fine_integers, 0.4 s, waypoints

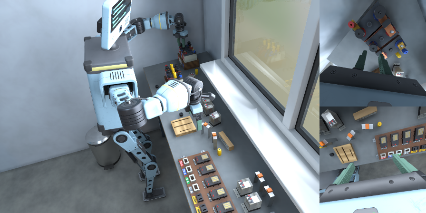R 333 -436 250, 0 1 -100, 0 -100 -1, 110. L 525 449 185, -1 -1 -100, 56 -83 0, 34. Base. Camera 96 -1275 1113, 7 76 -65, 96 -22 -15
33290,-43591,25014,-31319,-5,-17,11000,52485,44927,18470,30009,9191,-234,3421,0,0,0

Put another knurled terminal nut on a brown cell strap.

33251,-43629,25006,-31318,-4,-21,11000,46123,40120,21216,25818,17957,-903,3420,1,-18,0
